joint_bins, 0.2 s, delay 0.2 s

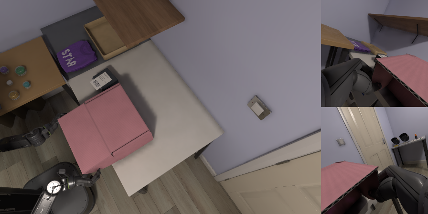R joints -13 17 -29 120 -58 -58 139, 465 -162 73, 87 29 -39, 36 -93 11, 0, tips 13 30 104, 19 43 105, 6 41 105, -8 36 47, -18 35 43. L joints -17 12 -21 120 -54 -48 136, 469 175 71, 87 -34 -37, -38 -92 -5, 0, tips 14 -30 104, 19 -42 105, 7 -42 106, -9 -36 47, -18 -35 43. Torso joints 715. Base. Camera 655 -450 1169, 22 34 -91, 84 -55 0

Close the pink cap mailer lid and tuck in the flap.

128 128 128 123 120 133 137 0 128 128 128 129 130 130 128 128 128 128 128 128 128 128 128 128 126 129 122 120 136 138 0 128 128 128 129 126 129 128 128 128 128 128 128 128 128 128 128 128 128 128
